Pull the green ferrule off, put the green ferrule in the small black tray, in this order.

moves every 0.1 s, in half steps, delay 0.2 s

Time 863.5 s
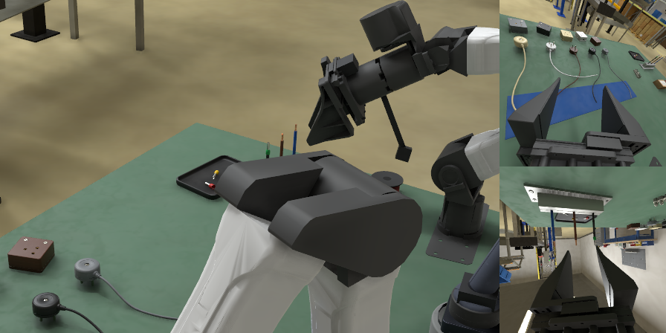C528 R531639552416551517486510402045 L469647397456538581586489551075

R464484486488494458496
R463488485488496458500
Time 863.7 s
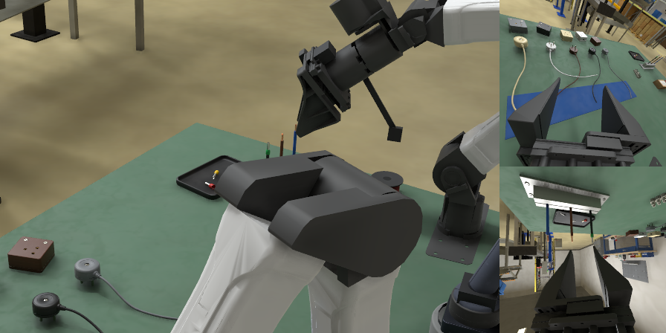C528 R527636551423563515488508401036 L469647397456538581586489551075

R459496483488496458500
R464510486487496460500
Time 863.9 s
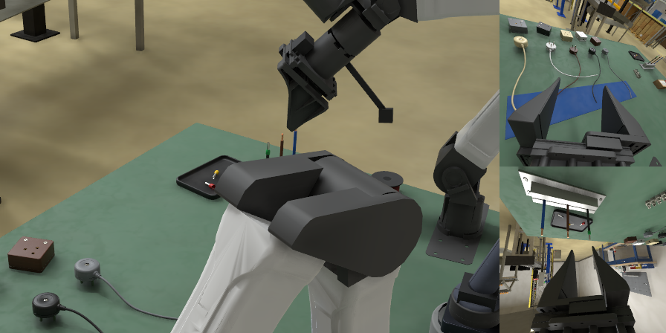C528 R523635550432573512490506401032 L469647397456538581586489551075

R479524489488498462500
R492528489491498470500
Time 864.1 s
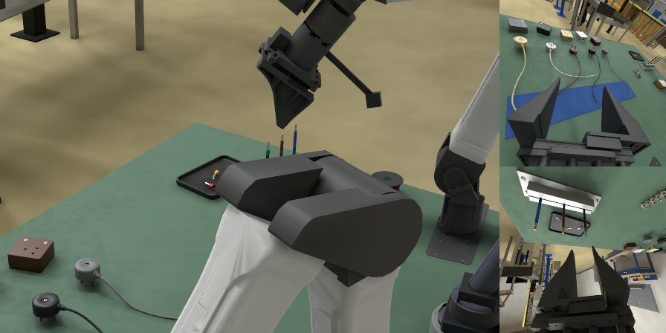C528 R518634549443582509491504400032 L469647397456538581586489551075

R500524491490498479500
R504514493493498487500
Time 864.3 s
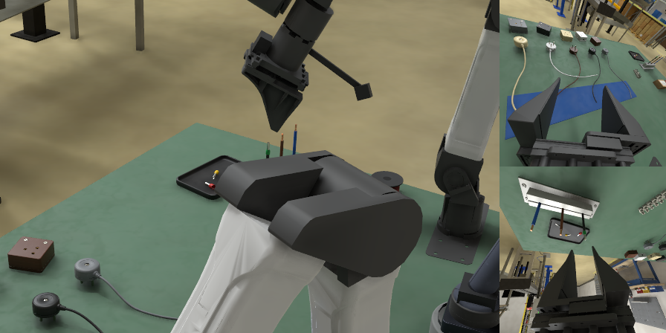C528 R516637548453588507492503400032 L469647397456538581586489551075

hold
hold
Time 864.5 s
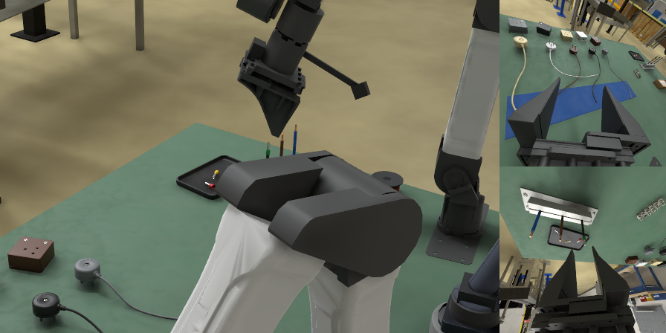C528 R516639547458591504493501400032 L469647397456538581586489551075

hold
R492512498497500501497
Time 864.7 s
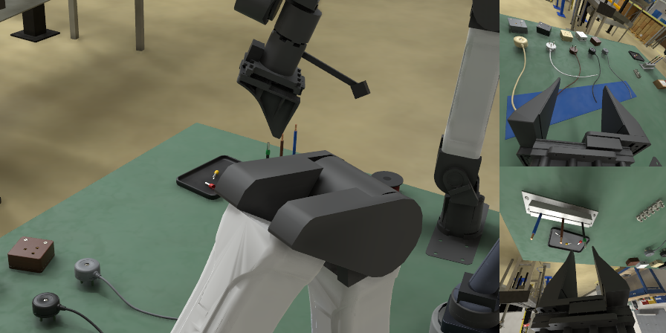C528 R516639547459591504493501400032 L469647397456538581586489551075

R486526497
R486536497498502499497
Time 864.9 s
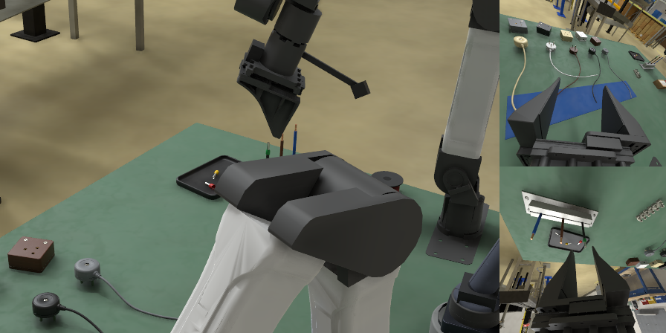C528 R516640547459591504493501400031 L469647397456538581586489551075

R488538496
R493530496499500497497
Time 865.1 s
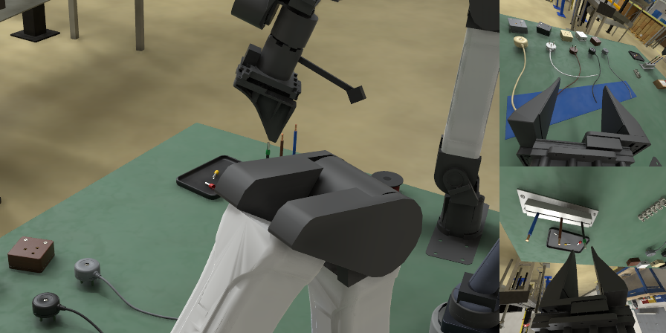C528 R514642547459591503493500400026 L469647397456538581586489551075

R496522498
R499512497500500500497
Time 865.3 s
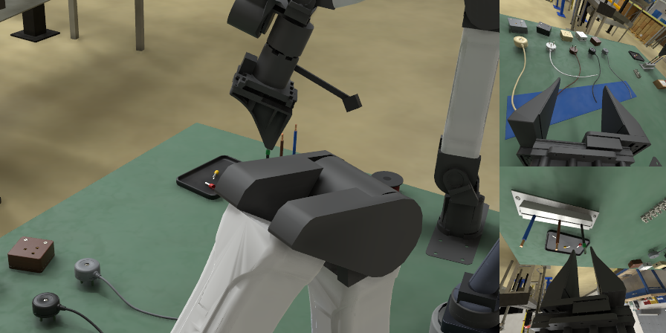C528 R513646547459591503492500400023 L469647397456538581586489551075

R501508498
R501506498500500500497
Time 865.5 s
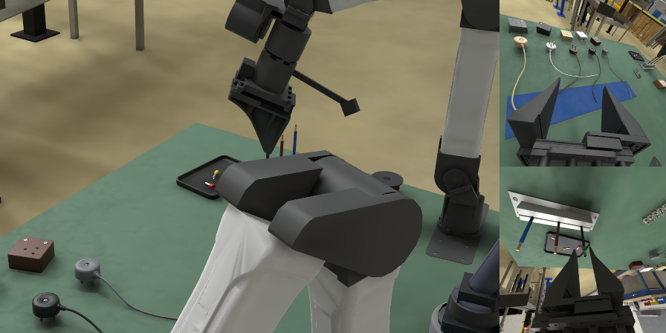C528 R513647547459591503492500400020 L469647397456538581586489551075

hold
R500500500500500500497
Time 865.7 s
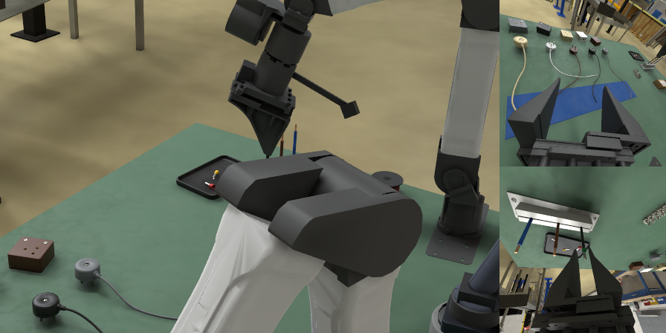C528 R513648546459591503492500400017 L469647397456538581586489551075

hold
R501500498500500500497
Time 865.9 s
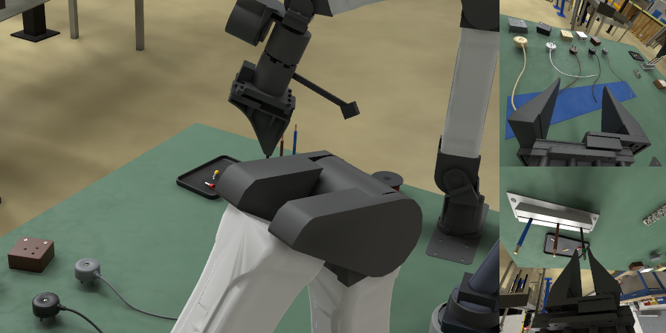C528 R513648546459591503492500400014 L469647397456538581586489551075

hold
R501500498500498500497
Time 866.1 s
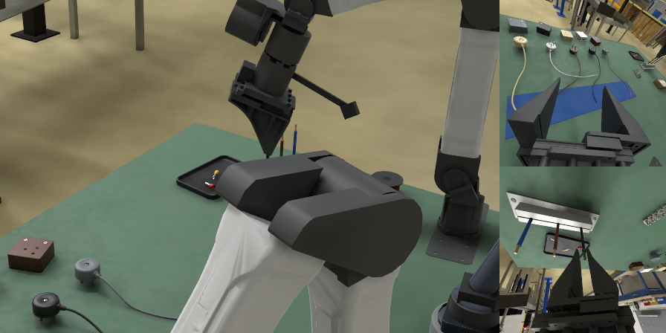C528 R513648547459591503492500400011 L469647397456538581586489551075

hold
R499500502503500499497
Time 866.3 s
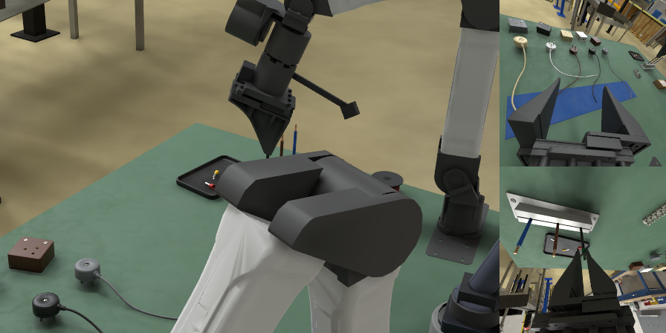C528 R513648546459591502492499400007 L469647397456538581586489551075

hold
hold
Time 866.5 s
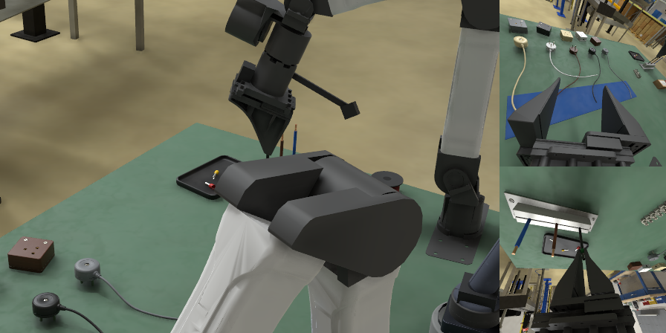C528 R513648546459591502493499400007 L469647397456538581586489551075

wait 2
R501496503
R501492503
R502484505
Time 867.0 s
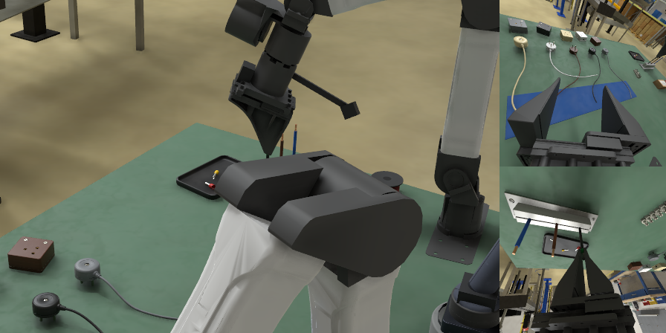C528 R513648546459591502493499400006 L469647397456538581586489551075

R503476504
R502468501
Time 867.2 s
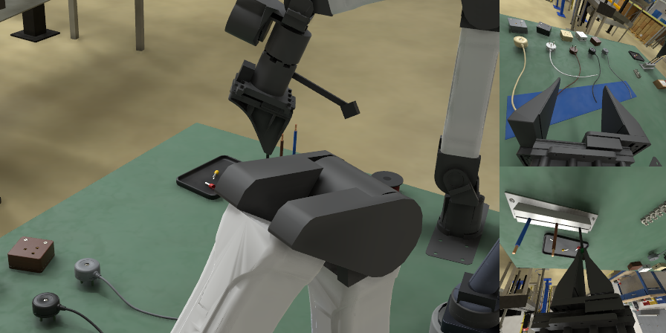C528 R513647546459591502493499400006 L469647397456538581586489551075

R503464504
R503464504
